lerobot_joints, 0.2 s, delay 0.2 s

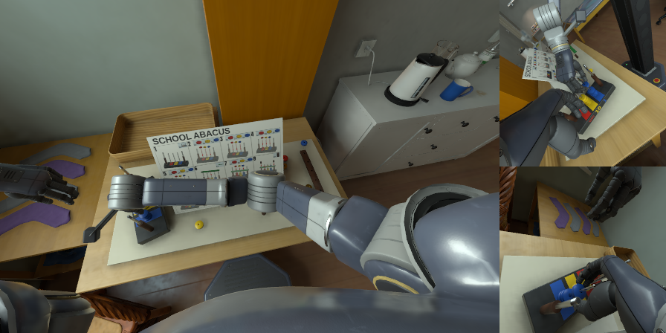R joints -34 53 -55 65 22 -68 34, 367 301 129, 0 0 -100, 63 78 0, 22, tips 16 29 124, 24 65 125, 6 65 125, -10 43 56, -22 42 51. L joints 75 77 -77 57 107 -108 -109, 399 472 205, 0 0 -100, 11 99 0, 46, tips 15 -16 124, 24 -77 125, 6 -77 125, -10 -40 66, -22 -39 60. Torso joints 621. Base. Head -11 57. Camera 102 -10 688, 53 -11 -84, -20 -98 0
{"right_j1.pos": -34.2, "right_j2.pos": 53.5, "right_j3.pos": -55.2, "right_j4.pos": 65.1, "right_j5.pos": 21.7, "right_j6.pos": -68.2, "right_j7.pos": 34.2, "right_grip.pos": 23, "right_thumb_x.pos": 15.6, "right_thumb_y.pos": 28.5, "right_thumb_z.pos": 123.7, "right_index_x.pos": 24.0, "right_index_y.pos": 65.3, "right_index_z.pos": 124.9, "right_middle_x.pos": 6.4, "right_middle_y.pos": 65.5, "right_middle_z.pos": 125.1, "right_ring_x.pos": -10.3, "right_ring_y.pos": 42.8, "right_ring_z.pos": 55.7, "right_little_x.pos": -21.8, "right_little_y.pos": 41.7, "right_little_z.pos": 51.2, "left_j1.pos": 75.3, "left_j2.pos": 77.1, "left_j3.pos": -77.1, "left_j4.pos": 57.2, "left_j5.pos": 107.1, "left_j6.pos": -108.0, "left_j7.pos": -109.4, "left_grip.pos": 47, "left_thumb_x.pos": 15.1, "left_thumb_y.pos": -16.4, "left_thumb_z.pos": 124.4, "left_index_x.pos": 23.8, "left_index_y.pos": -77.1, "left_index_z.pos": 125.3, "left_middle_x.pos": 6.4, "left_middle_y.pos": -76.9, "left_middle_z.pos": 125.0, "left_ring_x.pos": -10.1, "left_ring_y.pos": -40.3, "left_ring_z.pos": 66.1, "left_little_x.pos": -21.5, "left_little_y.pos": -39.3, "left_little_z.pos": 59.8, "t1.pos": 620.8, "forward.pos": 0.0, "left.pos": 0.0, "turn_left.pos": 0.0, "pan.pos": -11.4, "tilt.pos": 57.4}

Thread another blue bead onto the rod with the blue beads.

{"right_j1.pos": -34.3, "right_j2.pos": 52.4, "right_j3.pos": -55.5, "right_j4.pos": 64.3, "right_j5.pos": 20.8, "right_j6.pos": -66.6, "right_j7.pos": 34.4, "right_grip.pos": 8, "right_thumb_x.pos": 17.0, "right_thumb_y.pos": 42.5, "right_thumb_z.pos": 119.6, "right_index_x.pos": 22.8, "right_index_y.pos": 58.4, "right_index_z.pos": 123.0, "right_middle_x.pos": 6.3, "right_middle_y.pos": 58.7, "right_middle_z.pos": 122.8, "right_ring_x.pos": -10.6, "right_ring_y.pos": 42.2, "right_ring_z.pos": 55.8, "right_little_x.pos": -21.1, "right_little_y.pos": 40.8, "right_little_z.pos": 52.2, "left_j1.pos": 75.2, "left_j2.pos": 77.1, "left_j3.pos": -77.1, "left_j4.pos": 57.2, "left_j5.pos": 107.1, "left_j6.pos": -108.0, "left_j7.pos": -109.5, "left_grip.pos": 47, "left_thumb_x.pos": 15.2, "left_thumb_y.pos": -16.6, "left_thumb_z.pos": 124.4, "left_index_x.pos": 23.8, "left_index_y.pos": -76.9, "left_index_z.pos": 125.1, "left_middle_x.pos": 6.3, "left_middle_y.pos": -76.2, "left_middle_z.pos": 124.9, "left_ring_x.pos": -10.2, "left_ring_y.pos": -40.0, "left_ring_z.pos": 65.6, "left_little_x.pos": -21.1, "left_little_y.pos": -39.4, "left_little_z.pos": 59.1, "t1.pos": 620.8, "forward.pos": 0.0, "left.pos": 0.0, "turn_left.pos": 0.0, "pan.pos": -11.6, "tilt.pos": 57.4}
